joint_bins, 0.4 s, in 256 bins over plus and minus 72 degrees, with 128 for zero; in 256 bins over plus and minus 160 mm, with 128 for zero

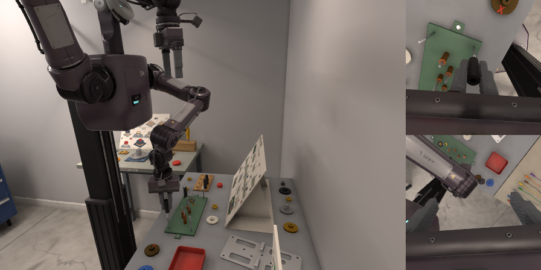R joints 170 31 -122 117 -80 66 125, 333 -139 606, 0 1 -100, 59 -81 -1, 110. L joints 71 -14 -112 86 -72 -17 117, 256 -128 118, -1 0 -100, -96 -26 0, 16. Torso joints 938. Base. Camera 579 -796 622, -23 93 -30, 97 22 -5

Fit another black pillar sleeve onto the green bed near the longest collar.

128 128 128 128 128 128 128 255 126 127 126 126 129 127 127 0 128 128 128 128
